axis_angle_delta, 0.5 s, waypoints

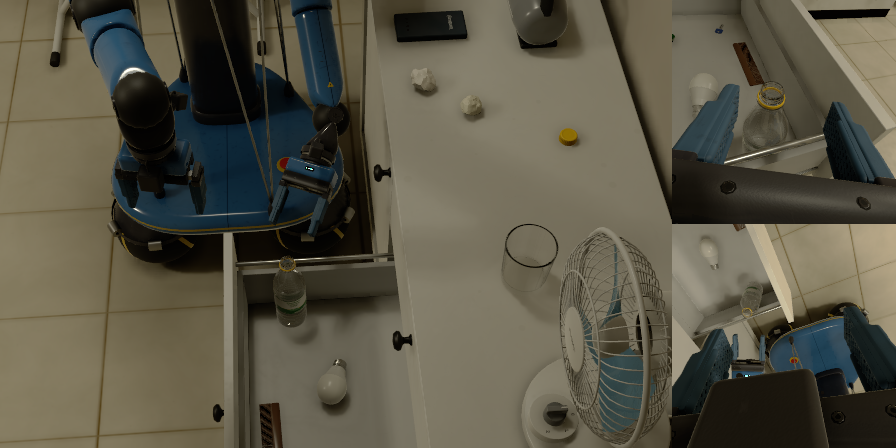R 680 -28 951, 0 0 -100, -19 -98 0, 94. L 490 158 597, 84 -39 -38, -42 -91 0, 70. Camera 1577 178 2143, -57 3 -82, 7 100 -1

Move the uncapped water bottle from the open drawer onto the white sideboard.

right position: 0.0 0.0 -0.7
left position: 0.0 0.0 -0.6
